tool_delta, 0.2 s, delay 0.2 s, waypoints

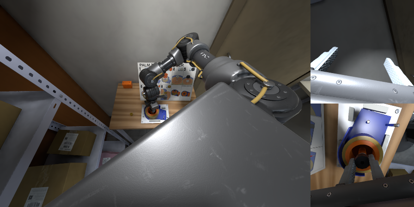R -22 661 340, 0 100 0, 42 0 -91, 31. L -4 -269 394, 46 2 89, 71 60 -38, 110. Base. Head -36 60. Camera 749, 0 87 50, 100 0 0

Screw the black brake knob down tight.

R500501500500500524469 L500499500500500500500 B500500500
